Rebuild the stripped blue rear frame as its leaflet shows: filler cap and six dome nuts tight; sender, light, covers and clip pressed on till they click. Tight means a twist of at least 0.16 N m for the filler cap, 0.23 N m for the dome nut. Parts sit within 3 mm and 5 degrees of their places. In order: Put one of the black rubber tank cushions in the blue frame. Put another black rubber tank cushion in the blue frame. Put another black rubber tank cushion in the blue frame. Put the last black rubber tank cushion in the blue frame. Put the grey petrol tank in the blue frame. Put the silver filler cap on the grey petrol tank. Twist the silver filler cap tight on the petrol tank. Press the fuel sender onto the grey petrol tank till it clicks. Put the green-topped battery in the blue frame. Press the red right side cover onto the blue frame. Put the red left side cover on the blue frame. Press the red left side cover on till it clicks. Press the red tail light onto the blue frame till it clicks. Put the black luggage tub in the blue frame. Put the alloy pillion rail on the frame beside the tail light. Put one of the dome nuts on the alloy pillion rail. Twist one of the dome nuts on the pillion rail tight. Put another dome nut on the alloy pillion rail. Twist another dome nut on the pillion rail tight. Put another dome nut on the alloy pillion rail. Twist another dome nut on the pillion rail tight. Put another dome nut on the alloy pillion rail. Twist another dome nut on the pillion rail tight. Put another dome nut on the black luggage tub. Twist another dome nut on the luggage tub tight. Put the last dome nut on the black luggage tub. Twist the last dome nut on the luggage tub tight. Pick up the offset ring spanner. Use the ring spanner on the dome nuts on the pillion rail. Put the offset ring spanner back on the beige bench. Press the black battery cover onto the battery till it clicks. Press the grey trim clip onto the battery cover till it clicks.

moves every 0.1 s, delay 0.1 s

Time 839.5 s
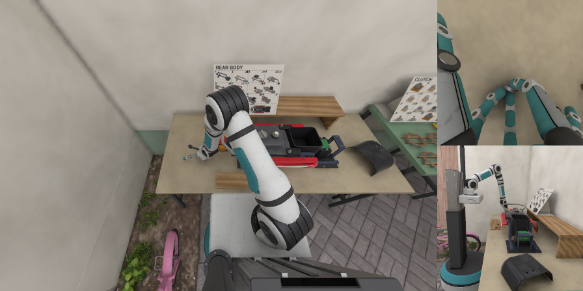C557 R471722378473588538591511540157t500374621i511496648m569595629r491513647l485495646e506570326 E500557

Ri497502498
Rt500501501
R501499499i498502499r501498500
Rl502500500
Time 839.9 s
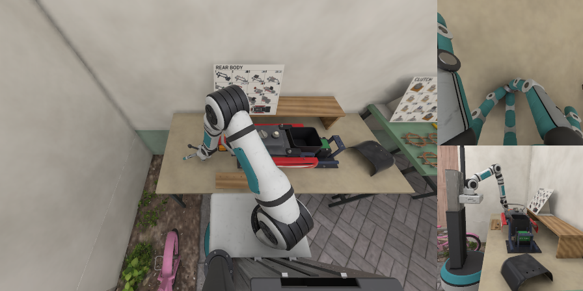C557 R471722378473589538591510540157t500374621i510497647m569595629r491513647l485495647e506570326 E500557

Rt500499499
hold
Rr501498499
Ri497501498l502500500
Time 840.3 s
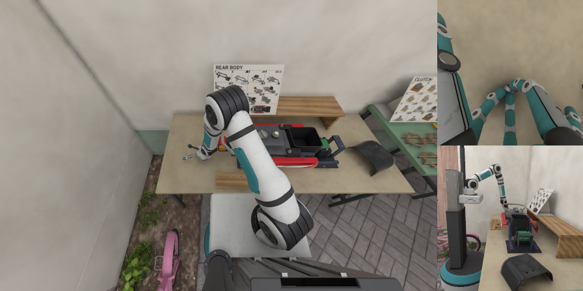C557 R471722378473589538591510540156t500373621i511497647m569595629r491512647l485495647e506570326 E500557

hold
hold
hold
hold
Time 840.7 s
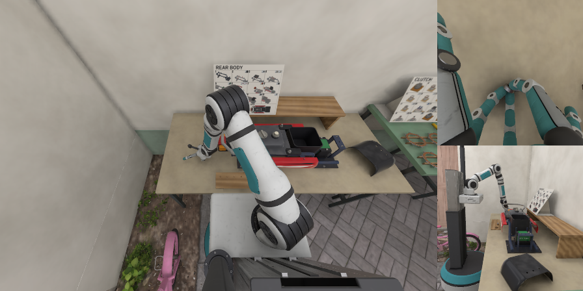C557 R471722378473589538591510540156t500373621i510497647m569595629r491511647l486495648e506570326 E500557

R502499498503500502500
R503499496505500505500
R504499495506500506500
R504499496507500505500
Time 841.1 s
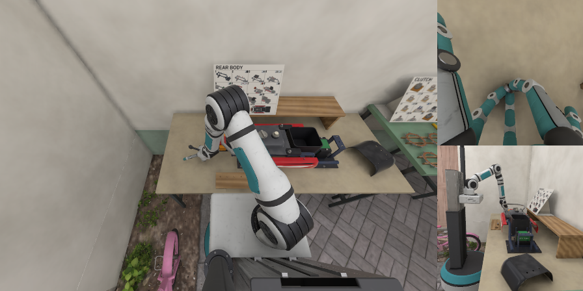C557 R472722378470586542591513540156t500373621i510497646m569595629r491511647l486495648e506570327 E500557

R504499496507500505500
R504498495506500505500
R503498496504500503500
hold
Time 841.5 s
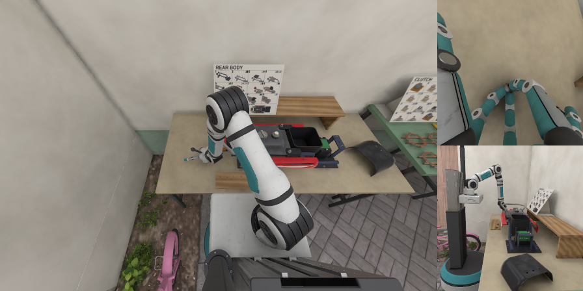C557 R473721376464579549590515541156t500373621i510497646m569595629r491511647l486495648e506571328 E500557

hold
Ri499500500r500502500l499500500
Ri500499500
Ri499500500l499500500
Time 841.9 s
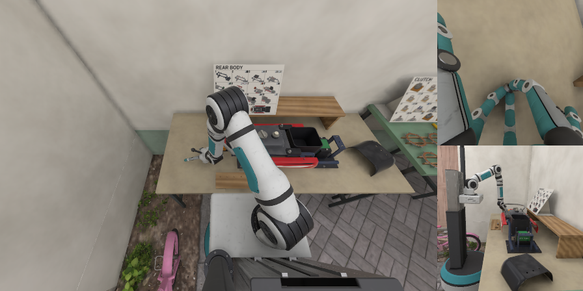C557 R473721376464579550590515541156t500373621i510497647m569595629r491512647l485495648e506572328 E500557

Rr499501500l499499500
Ri499501499
Ri500501499l499498500
hold
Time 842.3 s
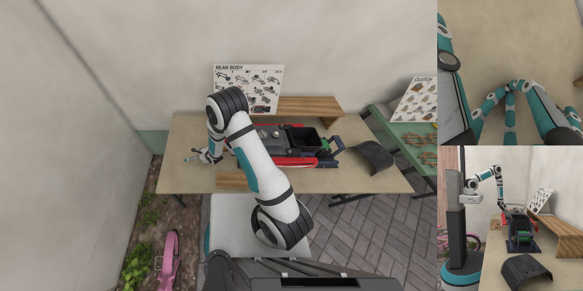C557 R473721376464579550590515541157t500373621i510497647m569595629r491513647l484495648e506572328 E500557

Ri500502500l499498500
hold
Ri498501500
Ri498500499
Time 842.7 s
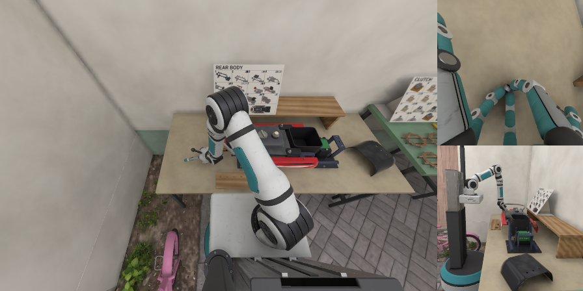C557 R473721376464579550590515541157t500373621i511498647m569595629r490513647l484494647e506572328 E500557

Ri497499499l500500499
R501499499501500501500i498498499l500501499
R502499498504500503500l501502499
R504499496506500505500i500499500l502502499
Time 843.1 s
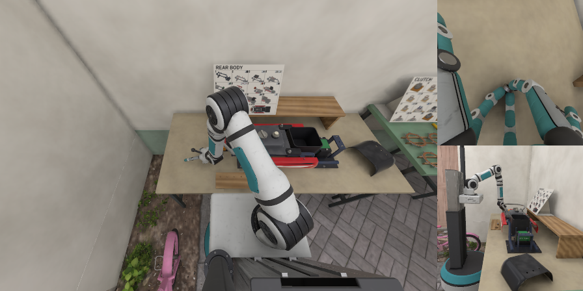C557 R473721376463578551590515541157t500373621i509496647m569595629r490513647l483495647e506572328 E500557

R504499495i501500500l502501500
R504499496500500500500i501501500
R503499497498500498500l501499500
R503499497497500498500
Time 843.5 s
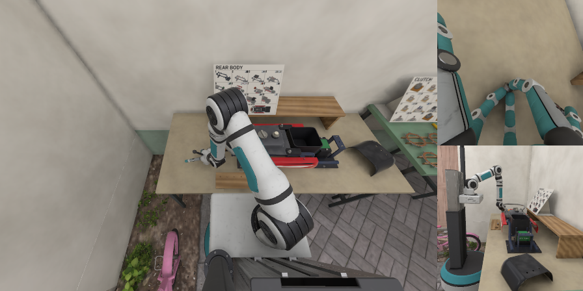C557 R474721375461575553589516542157t500373621i510496647m569595629r490513647l485496647e506573329 E500557

R503499497497500498500
hold
hold
hold
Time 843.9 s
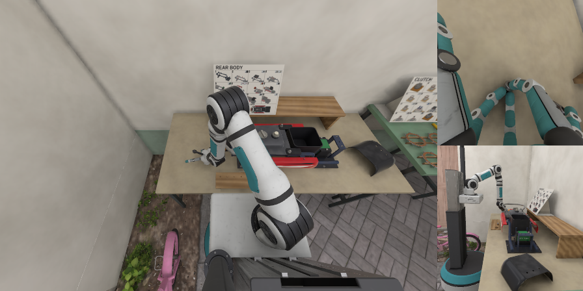C557 R475721374463578551590515542157t500373621i510497647m569595629r490513647l485495647e507572328 E500557

R501499498499500499500
R502499497498500498500
R503499497497500498500
R504499497496500497500
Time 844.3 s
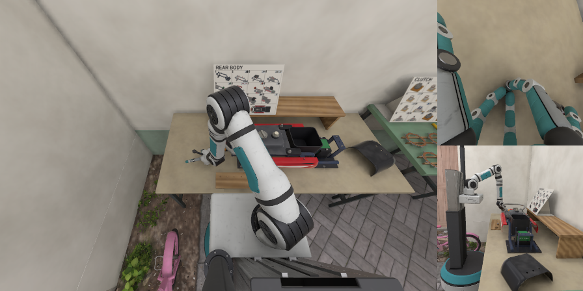C557 R476721373465579549590515541157t500373621i510497647m569595629r490513647l485495647e507571328 E500557

R503498497495500496500
R502498497494500495500
R502499497493500495500i501500500
R503500497492500494500
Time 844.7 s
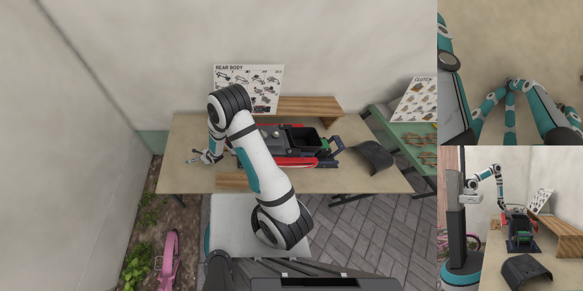C557 R477722372470586542591512540157t500373621i510497646m569595629r490513647l485495647e508568326 E500557

R504499497492500494500
R503499497493500494500
R504499496494500495500
R504499495494500496500
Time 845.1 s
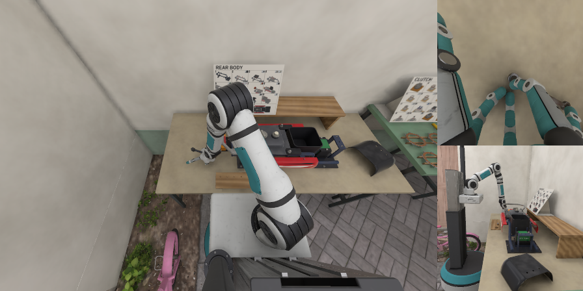C557 R478722371477592533592509539157t500373621i511497647m569595629r490513647l485495647e508567325 E500557

R505499494496500497500
R506499494498500498500
hold
hold
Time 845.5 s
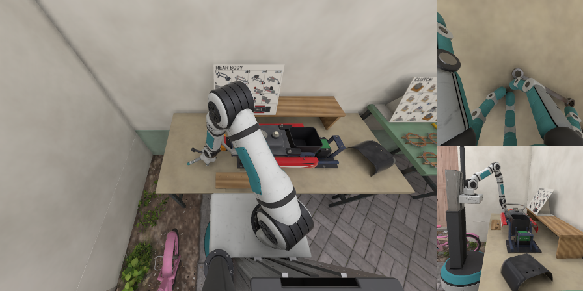C557 R480722369481594528592507539157t500373621i511497647m569595629r490513647l485495647e508566325 E500557

hold
R498496502494500495500
R494492505488500489500
R493492507486500487500
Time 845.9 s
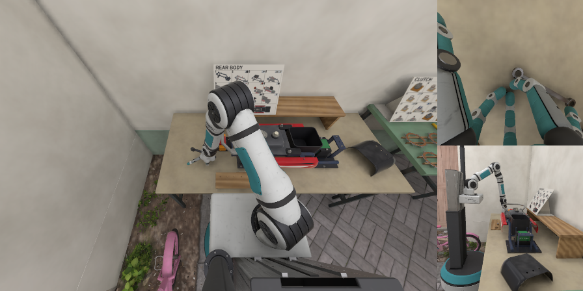C557 R479721370488597520592503538157t500373621i511497647m569595629r490513647l485495647e507565324 E500557

R494494507487500487500
R495497506487500488500
R495499505488500490500
R497502503493500494500
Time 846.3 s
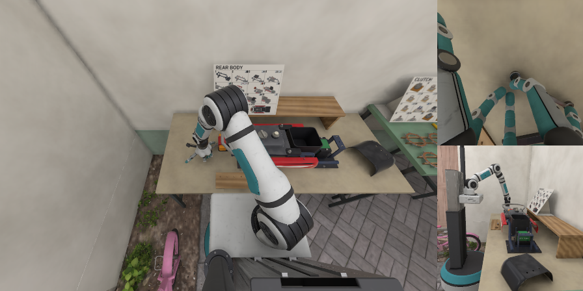C557 R477720372503600503592496538157t500373621i511497647m569595629r490513647l485495647e505569325 E500557

R500504500
R501504499
R501503499
Ri501499501
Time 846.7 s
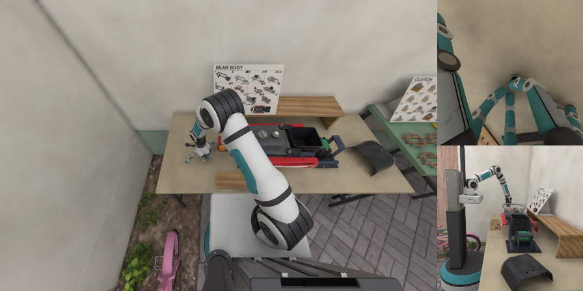C557 R476721372507600499592494539157t500373621i510497646m569595629r490513647l485495647e503573327 E500557

Ri502498501
Ri503497502
hold
Ri502497502
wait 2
R501498498
R501496499
R500497500i503498502
R500499502i501501500
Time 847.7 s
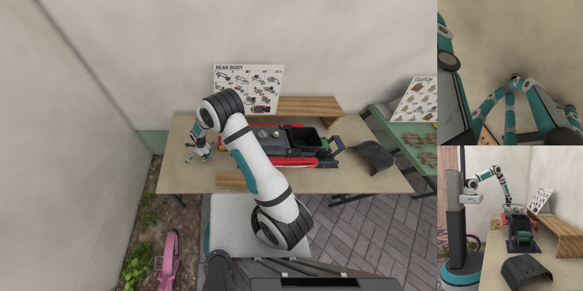C557 R476721372507600499592494539157t500373621i511495647m569595629r490513647l485495647e503572327 E500557

R500502501
R500503500i500502499
R500502499
R501502499
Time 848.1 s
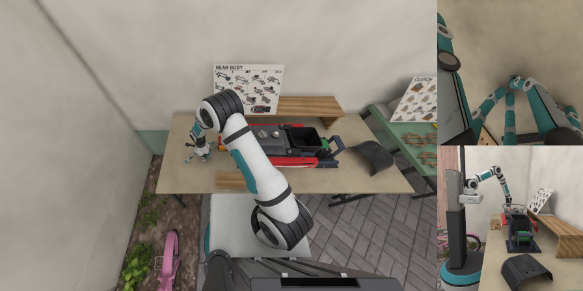C557 R476722373507600499592494539157t500373621i512496647m569595629r490513647l485495647e503573327 E500557

hold
Ri499500500
Ri498500500
hold
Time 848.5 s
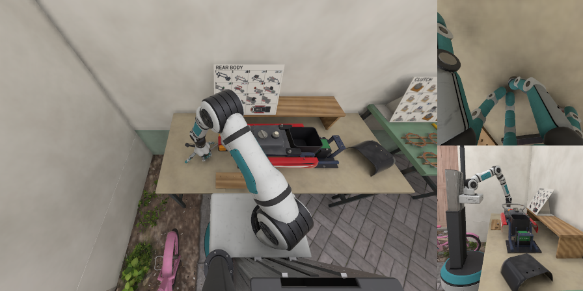C557 R476722373507600499592494539157t500373621i511496646m569595629r490513647l485495647e503574327 E500557

Ri499500500
Ri501499501
Ri503499502
R500499498
R498499497
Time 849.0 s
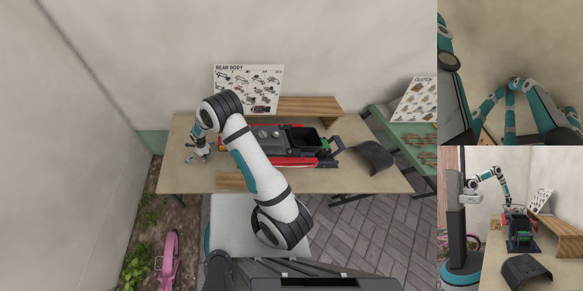C557 R476722373507600499592494539157t500373621i510497646m569595629r490513647l485495647e503574327 E500557

R496500496
R495500494i502498501
R494500492i501498500
R492499490i501497500
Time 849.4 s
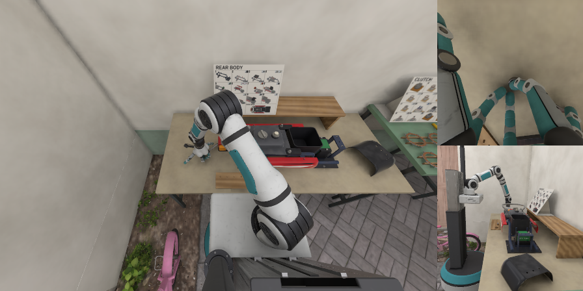C557 R474722371507600500592494539157t500373621i511498646m569595629r490513647l485495647e502574326 E500557

R490499489
R489499488i502497501
R489499488i501498501
R488499487i501499501
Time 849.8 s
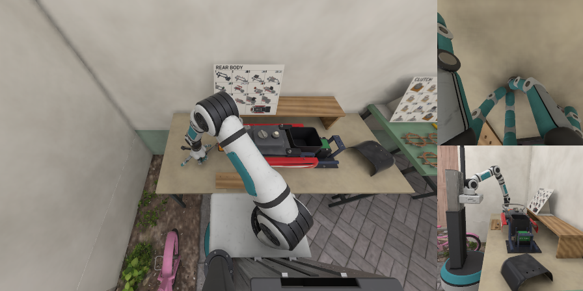C557 R470722366507600500592494539157t500373621i511496646m569595629r490513647l485495647e499573324 E500557

R488499486i500500501
R488500486i499501500
R488500487
R487499486i501500501
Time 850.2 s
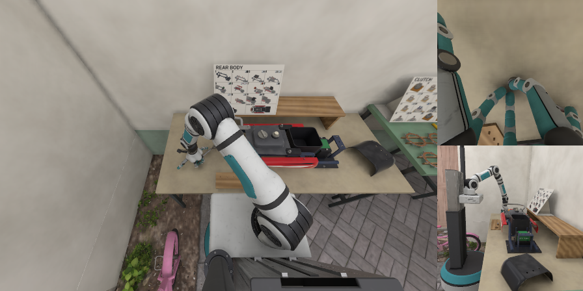C557 R464722361507600500592494539157t500373621i510497646m569595629r490513647l485495647e496573321 E500557

R487499486i503499501
R487499486i503498502
R488499486i502497501
R488500486i502497502
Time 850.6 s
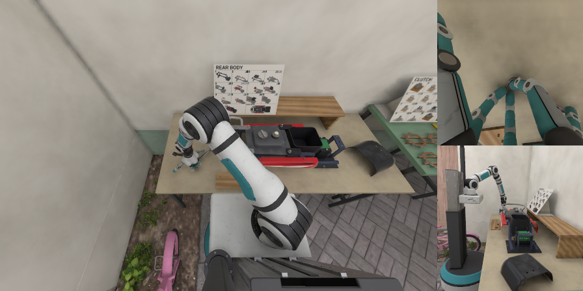C557 R458722356507600500592494539157t500373621i511498646m569595629r490513647l485495647e493573318 E500557

R488500487i502497501
R488500487
R489500488
R490499489
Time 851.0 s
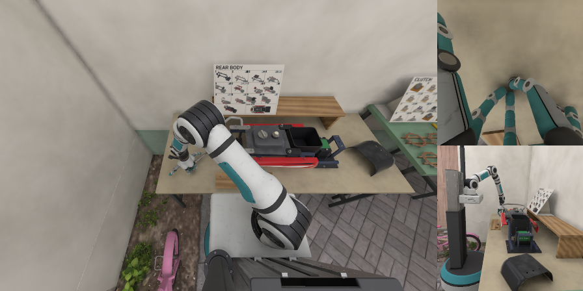C557 R453722351507600500592494539157t500373621i511497646m569595629r490513647l485495647e489573315 E500557

R493499491
R495500493i501498501
R497500495i500499501
R498500497
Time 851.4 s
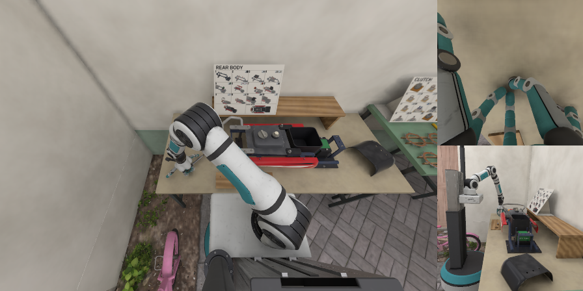C557 R450722347507600500592494539157t500373621i511496646m569595629r490513647l485495647e487573313 E500557

Ri500500501
Ri501499501
Ri502498501
hold
R501499499i501498500
R501497499
R501495499i502498501
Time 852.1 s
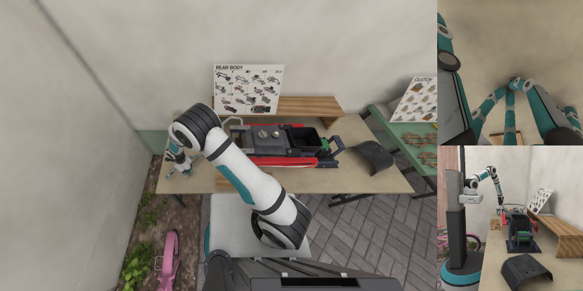C557 R449722347507600499592494539157t500373621i511496646m569595629r490513647l485495647e487573313 E500557

R501492499
R501488499i501500501
R501484500i500501500
R501483500
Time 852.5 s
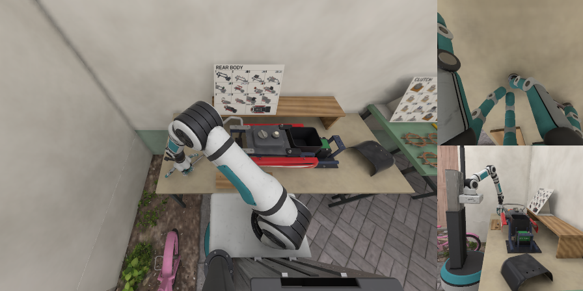C557 R449719347507600499592494539157t500373621i512495647m569595629r490513647l485495647e488571312 E500557

R501488500
R501495499
hold
hold
R504499502500501500500t500540526i552483507m482475517r494508486l443482505
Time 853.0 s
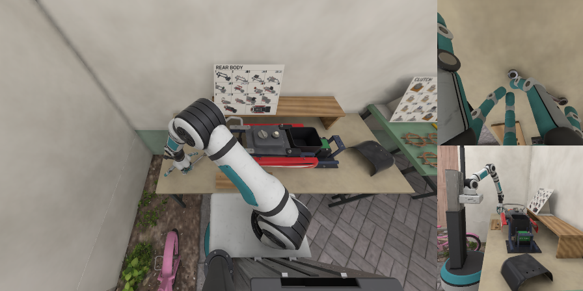C557 R449715347507600499592494539157t500373621i512496647m569595629r490513647l485495647e490568310 E500557

R507500506500503500500t500544526i601467482m480472517l402468482
R510500509500505500500t500538517m481474513
R511500511501505501500t500520504i553483474m489484504
R512500512501506501500t500513500m492489501
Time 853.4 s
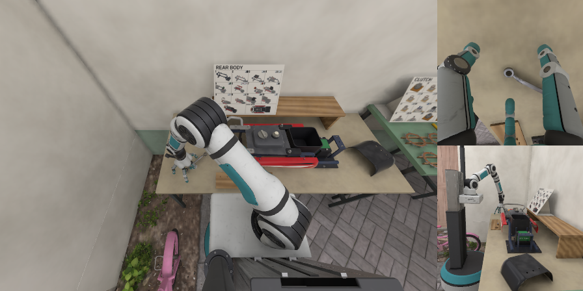C557 R452715349507600499594494535114t500415646i596469643m551569645r486519633l403468641e491568312 E500557

R513500513501506501500t500511500m493491500
R513500513500506501500t500510500m493491500
R513500513500506501500t500510500m493491500
R513500512501506501500t500511500m493491500
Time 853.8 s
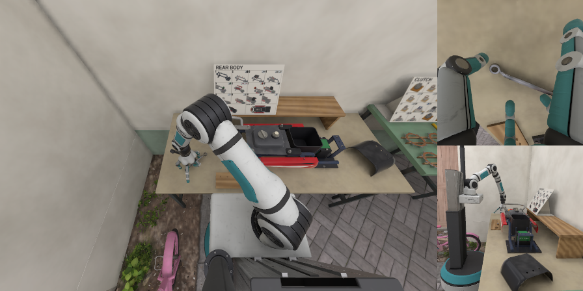C557 R457716355505600499596495527094t500431647i612463629m541556646r485521633l387463629e494568315 E500557

R513501512501506501500t500511500m494491500
R513500513501507501500t500511500m494491500
R513500513500507501500t500511500m493491500
R513500513500506501500t500511500m493490500
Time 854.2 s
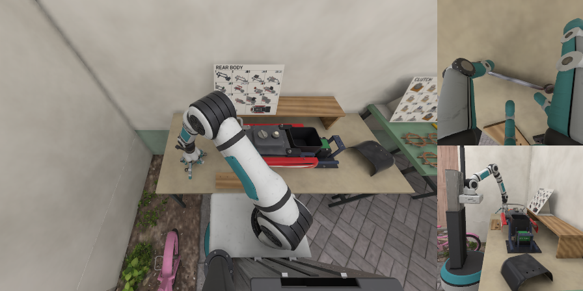C557 R462716361504600500598496517076t500445647i613463629m533546646r485521633l387463629e497569319 E500557

R513501513501506500500t500511497m493490497
R513501513501506500500t500511493m493490493
R513500512501506501500t500511489m494491490
R514500513500506501500t500510489m494492489
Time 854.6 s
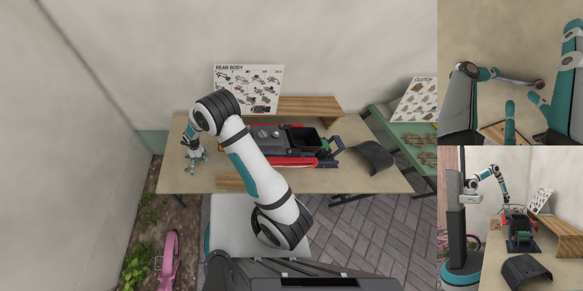C557 R467717367503600500600497508056t500459643i613463629m524533643r485521633l387463629e500569322 E500557

R513500513500506501500t500510493m494492493
R513500513500507501500t500507499m500500501r501499499
R513500512501507501500t500504501i497501503m497496499r505494496l504501503
R513500512501506501500t500495501i501500500r500501500l500501500
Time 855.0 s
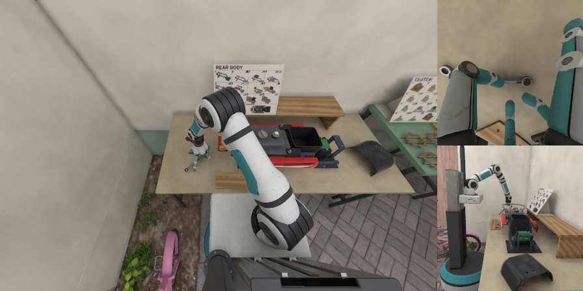C557 R473717373501600499600499497040t500472634i613463629m518525635r485520632l387463629e505570326 E500557

R512500511500505501500t500497498m499499497r499502501l499500499
R510500510500505500500t500500498m499499499
R508500508501504500500t500503499m499499500
R505499504
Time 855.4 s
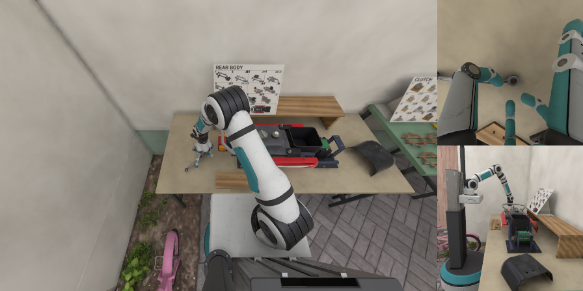C557 R477718377500600499599500490040t500470633i612464630m516523632r485521632l388464629e507571328 E500557

Rt500503499i501500499m499498499r501498499l500500501
R501499499t500509495i498500502m496494496r504494496l502501502
Rt500501500i501499498m500499500r499500500l500500501
Ri502499498m501501501
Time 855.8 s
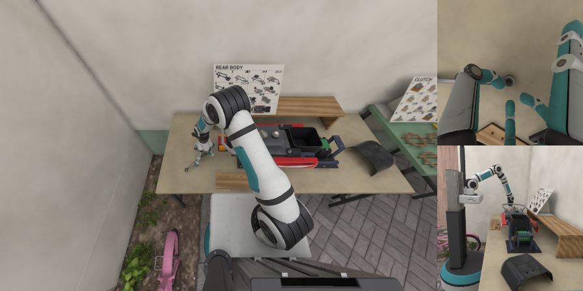C557 R478718379500600500599500488032t500475631i611464631m515520631r486519631l388464629e508571328 E500557

Rr498503502
Rt500499501i501500499
hold
R501500499
R499505500500499500500
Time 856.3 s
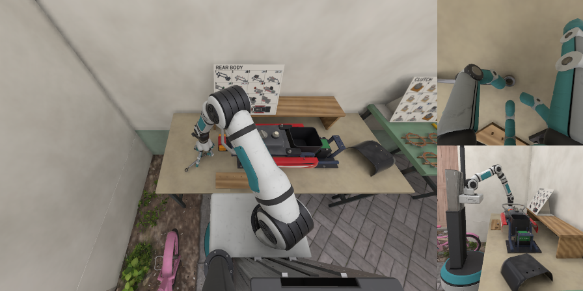C557 R478718379500600500599500488035t500474632i612463629m515521632r485521632l387464629e508571328 E500557

R498511500500497501500
R499513499
R500512499
R500510499500500500500
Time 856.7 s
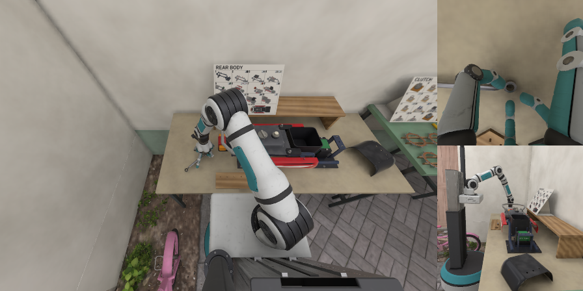C557 R477723379500600500600500491035t500474633i613463629m515521632r485521632l387464629e507574330 E500557

R500508500
R501506499
R502503499
R501500499
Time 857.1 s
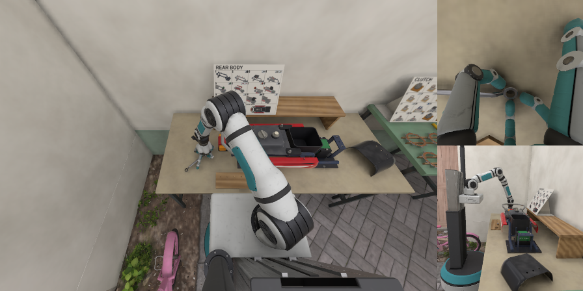C557 R477727379500600500600500491035t500474633i613463629m515521632r485521632l387464629e506578331 E500557

hold
hold
Rt500504500m498498500r502498500
R501499500t500505500m497497500r503496500
Rt500505500m497496500
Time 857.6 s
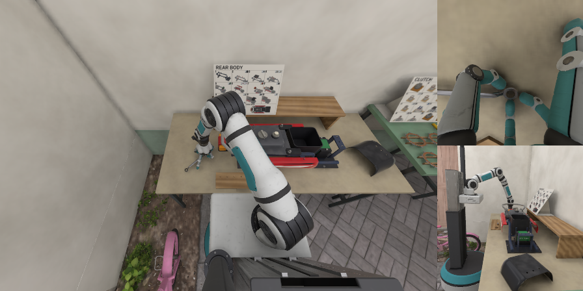C557 R477727379500600500600500491032t500476633i613463629m515520632r486520632l387464629e506578331 E500557

Rt500504500m497496500r503496500
Rt500504500m497496500r503496500
Rt500504500m497496500r503496500
Rt500500499m500499499r500500499
Rt500507494i497501503m496494495r504495495l503501502
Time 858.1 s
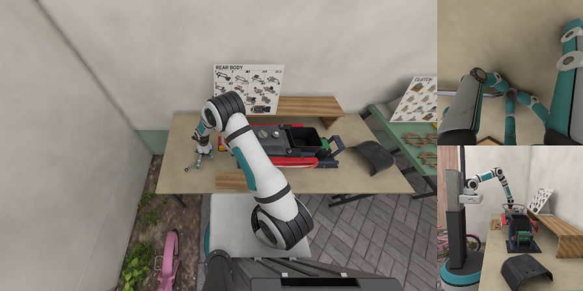C557 R477727379500600500600500491022t500481633i613463629m511516633r489515633l387464629e506578332 E500557

Rt500514488i495502505m492489489r508489490l506502505
Rt500518485i494502505m489486486r510486487l506502505
Ri494502505m490486487r509487488l506502505
Rt500517487i494502505m490486488r509487489l506502505
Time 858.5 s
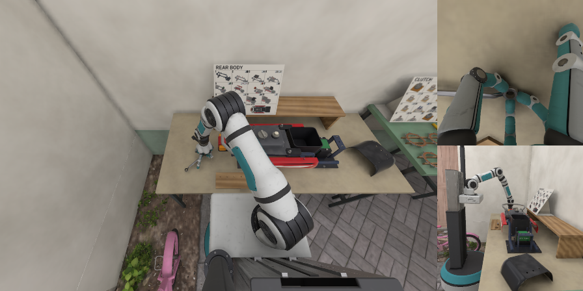C557 R477727379500600500600500491021t500482632i608465634m511515632r490515631l393465634e506578331 E500557

Rt500513490i494502505m492489491r507490492l506502505
Ri494502505l506502504
Rt500515489i494502505m491488490r508489491l506502504
Rt500517486m490486488r509487489l506502504
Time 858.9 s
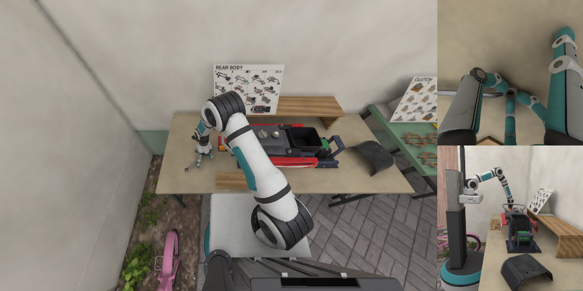C557 R477726379499600500600501491021t500482632i605466636m511516632r490515632l396467636e506578332 E500557

Rt500518485m489485487r510486488l506502504
hold
Rl507502504
Rm489485486
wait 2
R501498499
R501496499
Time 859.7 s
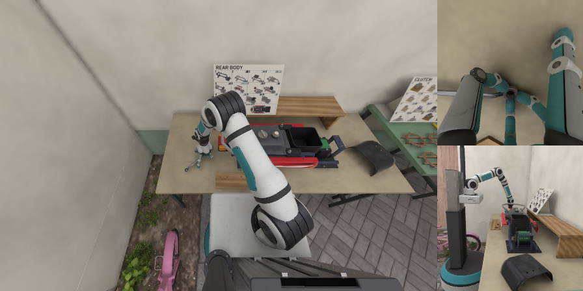C557 R477726379499600500600501491021t500482632i605466637m512515632r490515632l398467637e506578332 E500557

R501493499r509486488l506502504
R501489499t500515488i496501502m490488489r507489491l506502504
R501484499t500513490m492489491r506490493l506502503
R501481499i498501501l506502503
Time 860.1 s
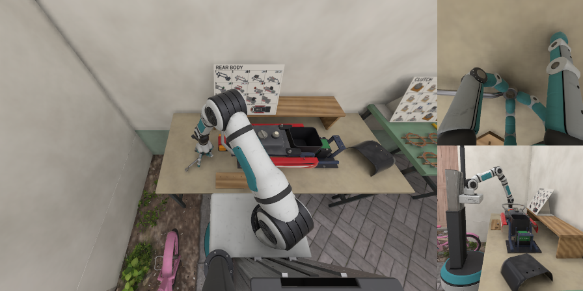C557 R477723379500600500600500491021t500482633i599468641m512515632r490515632l405469642e506576330 E500557

R501480499t500514489i495502503m491489490r507490492l505501503
R501482499t500516487i494502503m490487489r508489490
R501489499t500518485m489486487r509487488
R500495500t500518484i496501502m489485486
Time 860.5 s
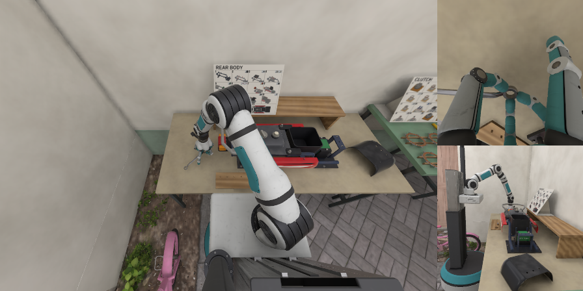C557 R477716379500600500600500491021t500482633i593470643m512515632r490514632l410470645e508570328 E500557

Ri496501502
hold
Ri508497495l505502501
Ri512496492l509503503
Ri513496492l511504504
